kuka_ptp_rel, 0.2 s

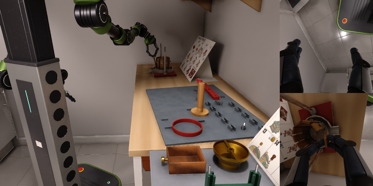R joints -14 62 39 -52 -91 -116, 776 -173 1026, -6 -26 -96, -50 84 -20, 3, tips 0 -11 145, 12 9 147, -12 10 146. L joints 0 -43 129 0 -108 0, 191 222 746, 30 0 -95, -95 0 -30, 126, tips 0 75 145, 12 -74 147, -12 -74 147. Torso joints 601. Base. Camera -684 -927 1339, 80 49 -36, 51 -86 -4

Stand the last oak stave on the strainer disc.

R: PTP_REL {A1 0.11, A2 0.04, A3 -0.41, A4 0.01, A5 0.32, A6 0.22}
R: GRIP(0.6)
R: SET_middle({middle_x 0.0, middle_y 1.5, middle_z 0.7})
L: PTP_REL {A1 0.11, A2 -0.02, A3 0.00, A4 -0.03, A5 0.02, A6 -0.11}
